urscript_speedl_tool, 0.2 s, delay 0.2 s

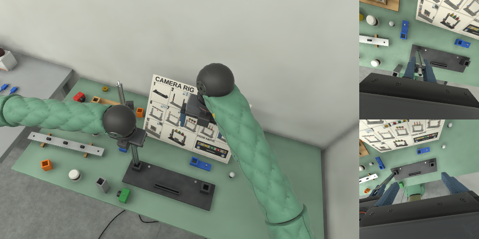R 114 609 374, 0 100 0, 95 0 -30, 110. L -109 740 383, 6 98 20, 96 0 -29, 19. Base. Camera 978, 6 83 55, 100 -8 0

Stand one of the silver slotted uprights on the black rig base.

speedl(in_tool([0.000, -0.002, -0.001, 0.00, 0.00, 0.00]), a=5) # right
rq_move(0) # right
speedl(in_tool([-0.003, 0.000, 0.007, 0.00, 0.00, 0.00]), a=5) # left
rq_move(234) # left
set_base([0.000, 0.000, 0.00])
